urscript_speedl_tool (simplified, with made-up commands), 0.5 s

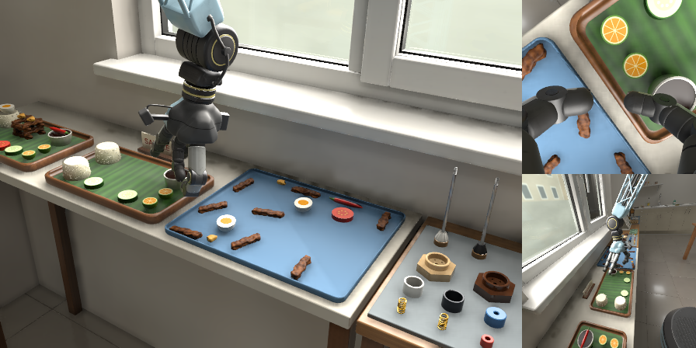R -144 483 900, -20 98 -4, -37 -3 93, 29, tips 0 -27 158, 30 124 157, 0 25 160, -30 122 159. Camera 1336, 1 45 89, 100 -2 0

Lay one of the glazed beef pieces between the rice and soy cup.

speedl(in_tool([-0.083, -0.008, -0.001, -0.18, 0.36, 0.36]), a=5)
rq_move(206)
set_thumb([0.000, 0.000, 0.000])
set_index([0.000, 0.000, -0.003])
set_middle([0.000, 0.000, 0.000])
set_ring([0.000, 0.000, 0.000])
